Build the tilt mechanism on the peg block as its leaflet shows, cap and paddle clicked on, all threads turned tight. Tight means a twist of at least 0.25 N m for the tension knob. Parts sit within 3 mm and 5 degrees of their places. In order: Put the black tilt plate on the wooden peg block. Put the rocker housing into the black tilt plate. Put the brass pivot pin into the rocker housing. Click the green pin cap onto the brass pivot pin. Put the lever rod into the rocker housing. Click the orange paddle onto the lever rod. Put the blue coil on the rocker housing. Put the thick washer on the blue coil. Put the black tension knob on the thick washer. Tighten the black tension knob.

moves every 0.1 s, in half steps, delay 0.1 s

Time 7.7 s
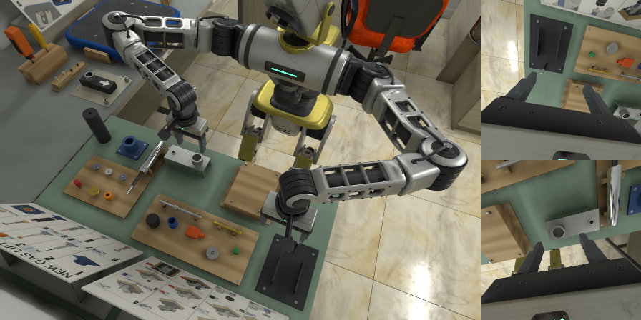C555 R463693396500600501409500541070e415625449 L527679320500600501409500541090e597623335

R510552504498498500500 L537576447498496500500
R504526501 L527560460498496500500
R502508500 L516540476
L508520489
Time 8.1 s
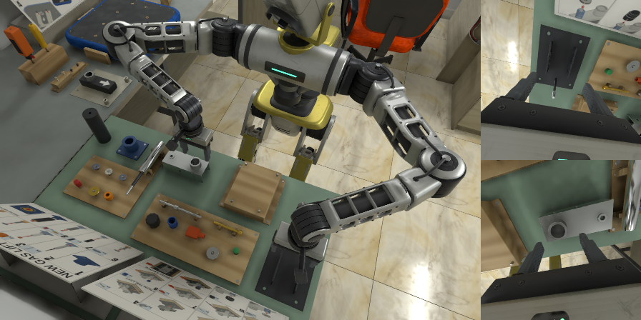C555 R465703397500600500408500539070e415630445 L534694310500600500408500539090e601630335

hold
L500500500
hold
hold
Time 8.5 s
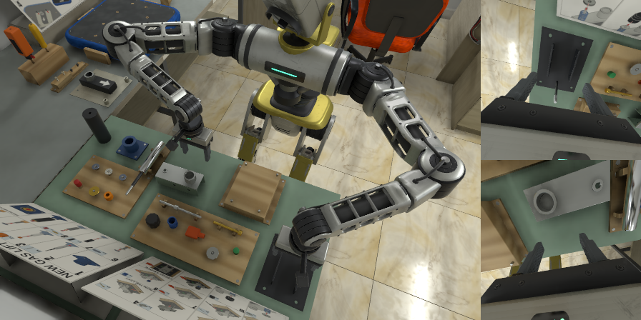C555 R465703397500600500408500539070e415630445 L535696309500600500408500539090e602632335

hold
R492496474500498500500 L500518500
R485492445500494500500 L500540498
R478492413502492500500 L500568498
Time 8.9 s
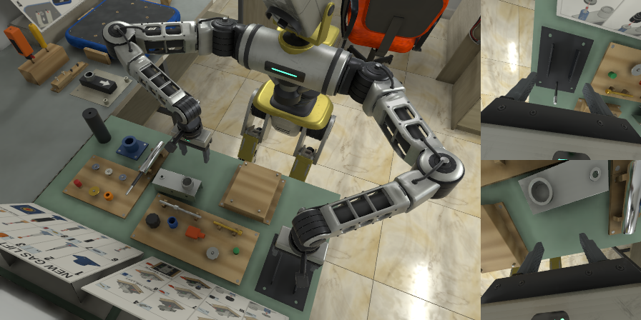C555 R464702393500600500408500538070e415630444 L535698309500600500408500539090e602632334

R474496398502492500500 L498586500e488530498
R477504417500494500500 L498586500
R486510449498496500500 L500572500500500500500
R494508477 L500548500
